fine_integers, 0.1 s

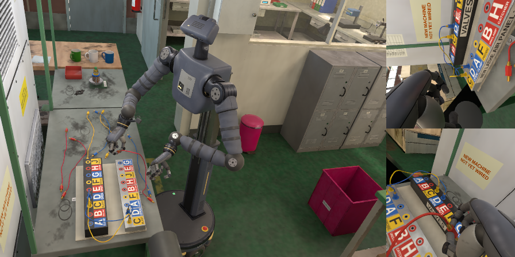R 508 13 180, 0 31 -95, 98 18 6, 1, tips 18 35 105, 19 57 108, 6 45 63, -10 43 56, -22 42 51. L 412 260 159, 24 73 -64, -95 31 0, 23, tips 17 -21 107, 17 -73 107, 6 -43 74, -10 -40 66, -21 -39 60. Base. Camera 1097 1164 1237, -57 -61 -55, -79 60 14
50765,1345,18023,-18607,-22505,-3638,74,1783,3529,10528,1930,5742,10790,616,4463,6302,-997,4331,5573,-2171,4155,5109,41157,25984,15923,-13844,19082,6384,2268,1677,-2068,10654,1696,-7338,10741,603,-4334,7436,-999,-4020,6575,-2144,-3915,5965,0,0,0

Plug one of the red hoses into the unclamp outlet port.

51780,5515,17947,-17866,-21192,-4973,53,2082,5530,9277,2270,3843,9489,616,4384,6362,-1038,4293,5562,-2100,4068,5199,41155,25998,15917,-13843,19072,6377,2239,1700,-2039,10584,1697,-7349,10746,606,-4341,7393,-1001,-4021,6581,-2142,-3920,5965,0,0,-3
